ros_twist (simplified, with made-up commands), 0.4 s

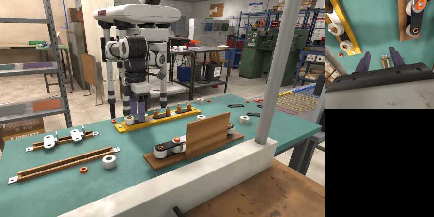R 733 -404 117, -1 1 -100, 100 -9 -1, 55. Base. Camera 1289 -702 399, -75 54 -38, 58 81 2

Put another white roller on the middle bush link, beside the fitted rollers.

twist: {linear: {x: 0.022, y: -0.016, z: -0.013}, angular: {x: 0.00, y: 0.00, z: 0.00}}
gripper: {position: 0.055}
cmd_vel: {linear: {x: 0.000, y: 0.000}, angular: {z: 0.000}}
